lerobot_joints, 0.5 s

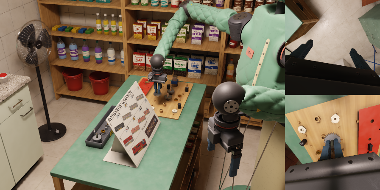R joints 72 87 -102 129 -111 68 -5, 480 -473 119, 0 0 -100, 78 -62 0, 11. L joints 116 76 -105 102 98 -98 25, 692 581 487, 0 0 -100, 0 100 0, 110. Torso joints 889. Base. Camera 1138 1198 1135, -27 -82 -50, -94 33 -3
{"right_j1.pos": 72.5, "right_j2.pos": 86.5, "right_j3.pos": -102.4, "right_j4.pos": 128.6, "right_j5.pos": -110.8, "right_j6.pos": 67.8, "right_j7.pos": -5.3, "right_grip.pos": 10, "left_j1.pos": 115.8, "left_j2.pos": 75.9, "left_j3.pos": -105.3, "left_j4.pos": 101.6, "left_j5.pos": 97.9, "left_j6.pos": -98.1, "left_j7.pos": 25.4, "left_grip.pos": 100, "t1.pos": 888.8, "forward.pos": 0.0, "left.pos": 0.0, "turn_left.pos": 0.0}

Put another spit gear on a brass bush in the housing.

{"right_j1.pos": 77.2, "right_j2.pos": 79.4, "right_j3.pos": -101.0, "right_j4.pos": 113.6, "right_j5.pos": -102.5, "right_j6.pos": 69.4, "right_j7.pos": -15.2, "right_grip.pos": 0, "left_j1.pos": 115.9, "left_j2.pos": 76.1, "left_j3.pos": -105.3, "left_j4.pos": 101.8, "left_j5.pos": 97.9, "left_j6.pos": -98.2, "left_j7.pos": 25.5, "left_grip.pos": 100, "t1.pos": 888.3, "forward.pos": 0.0, "left.pos": 0.0, "turn_left.pos": 0.0}
